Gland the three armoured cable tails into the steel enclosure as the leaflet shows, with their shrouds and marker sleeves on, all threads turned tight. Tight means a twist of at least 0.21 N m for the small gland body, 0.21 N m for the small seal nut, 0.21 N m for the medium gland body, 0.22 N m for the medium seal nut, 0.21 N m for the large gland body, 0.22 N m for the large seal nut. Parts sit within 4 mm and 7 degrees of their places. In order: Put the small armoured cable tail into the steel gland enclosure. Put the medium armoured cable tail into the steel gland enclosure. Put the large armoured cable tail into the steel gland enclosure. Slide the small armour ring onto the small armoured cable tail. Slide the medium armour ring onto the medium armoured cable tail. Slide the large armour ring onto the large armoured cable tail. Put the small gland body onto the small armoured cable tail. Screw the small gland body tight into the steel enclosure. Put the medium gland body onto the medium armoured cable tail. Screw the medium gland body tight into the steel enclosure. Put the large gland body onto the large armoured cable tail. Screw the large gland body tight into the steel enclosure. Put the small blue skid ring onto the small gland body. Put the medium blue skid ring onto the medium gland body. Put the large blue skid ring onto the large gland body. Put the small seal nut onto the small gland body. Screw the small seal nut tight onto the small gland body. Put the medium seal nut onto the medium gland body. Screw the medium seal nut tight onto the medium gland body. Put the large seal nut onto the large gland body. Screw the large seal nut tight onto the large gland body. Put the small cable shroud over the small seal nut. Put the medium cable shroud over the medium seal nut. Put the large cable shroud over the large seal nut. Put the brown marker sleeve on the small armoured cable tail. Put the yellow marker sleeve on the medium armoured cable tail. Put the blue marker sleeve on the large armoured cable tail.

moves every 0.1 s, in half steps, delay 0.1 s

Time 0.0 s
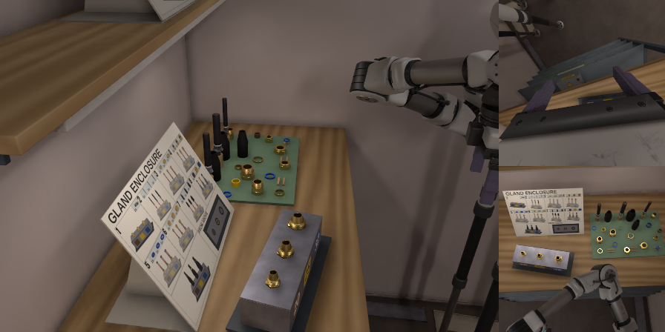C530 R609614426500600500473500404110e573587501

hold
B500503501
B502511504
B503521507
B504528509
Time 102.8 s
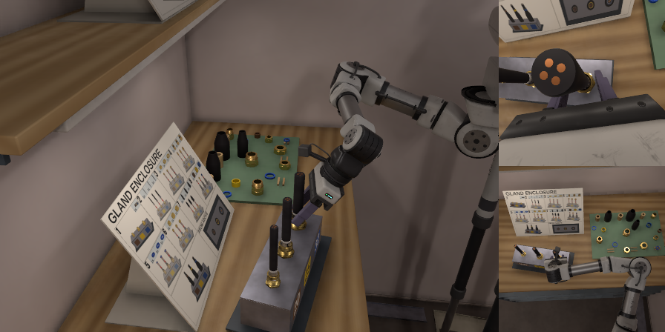C530 R525652455443582504507500600049e568600541

R500498500
hold
hold
R500500500499500508500
R498500500501500518500
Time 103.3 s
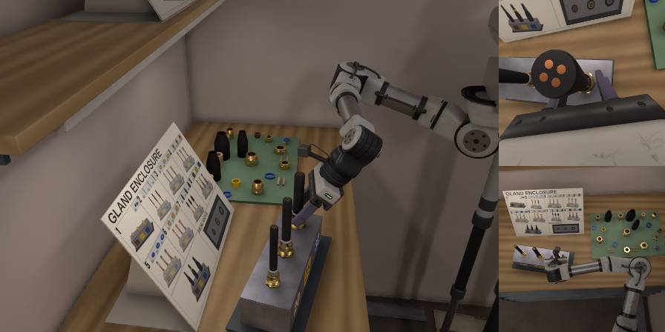C530 R525652455443582504507500600049e568600541

R498500500503502526500
R500500500504502532500
R500500500504502534500
R500500500504502534500
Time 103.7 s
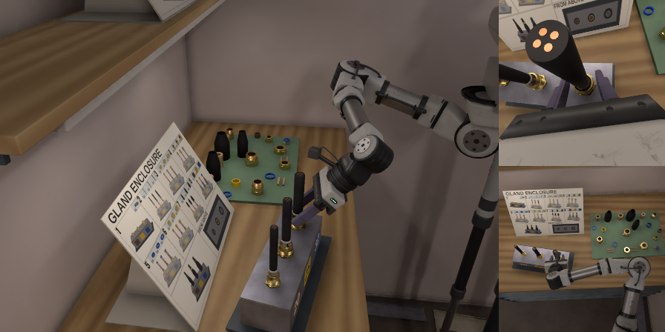C530 R524652455429570506508500600049e568598540

R500500500505502536500
R500500500505502536500
R500498500505502536500
R500498500505502536500
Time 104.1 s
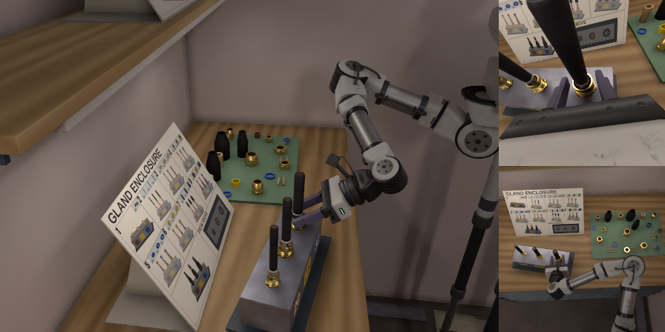C530 R524652455414550509510500600049e566597535

R500500500505502536500
R500502500505502536500e486488448
R500500500504502534500e489478441
R500498500504502534500
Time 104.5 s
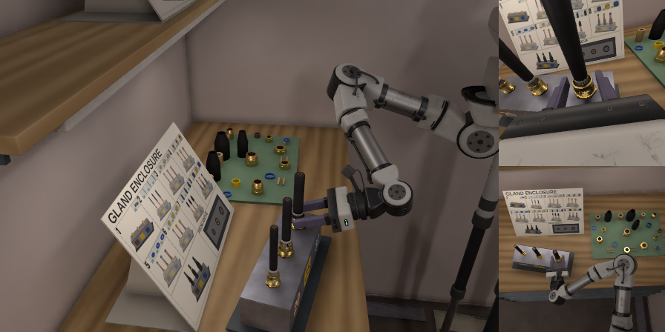C530 R524652455404525511511500599049e563597526

R502500500503502530500e487502452
R502502500502500524500e494488444
R500498500503500516500
hold
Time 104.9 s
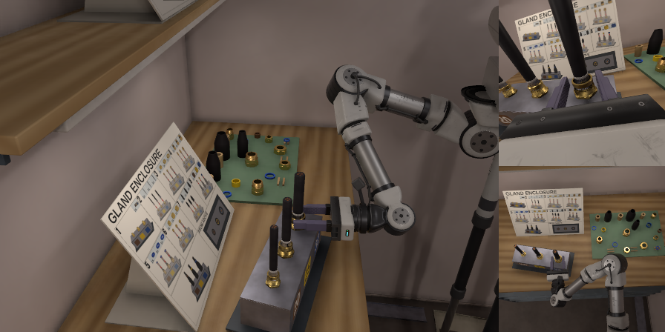C530 R525652455401503512512500599049e561595515

hold
hold
hold
hold
R500502502500500500460
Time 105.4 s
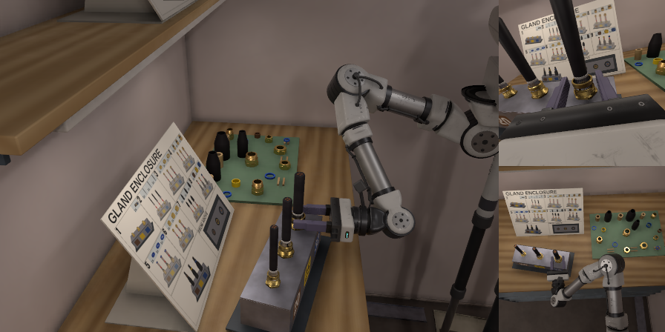C530 R525652455401500512512500599049e561594513

R500502502500500500460
R500500500500500500460
R500500500500500500461
hold
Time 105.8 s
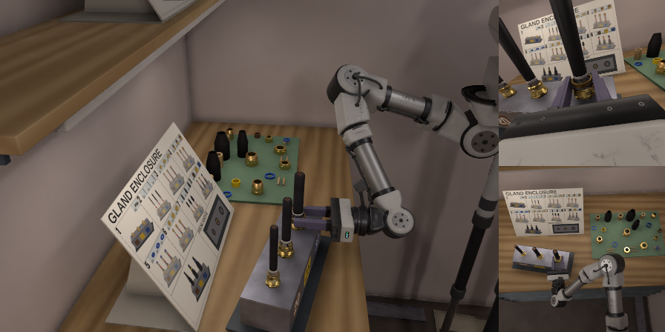C530 R525652455401500512512500599036e561594513

R500500500
hold
R500496500
R500490500
R500480500
R500470500e511472506
R500454500e518462507
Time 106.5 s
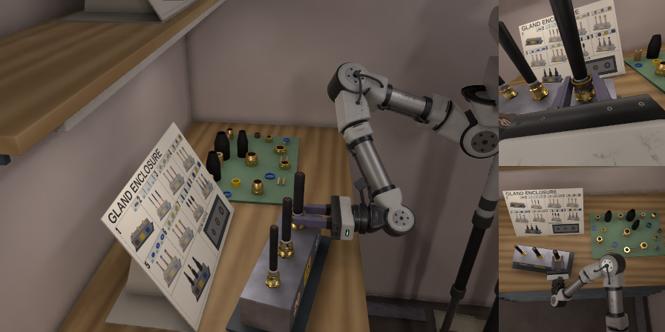C530 R525650455401500512512500599036e562593514

R500442500
R500434500
R500432500
R500430500
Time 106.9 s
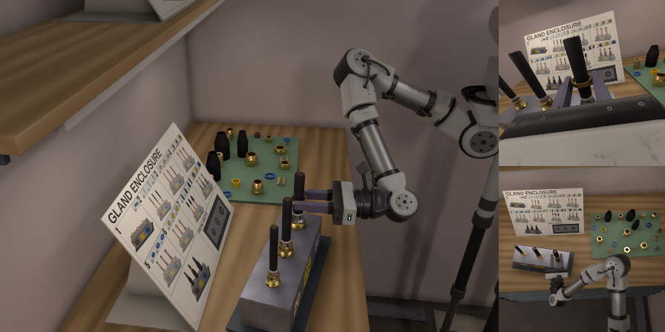C530 R525638455401500512512500599036e566584517

R500430500e526468530
R502432500e515492540
R500434500e508510545
R498436500e511500537
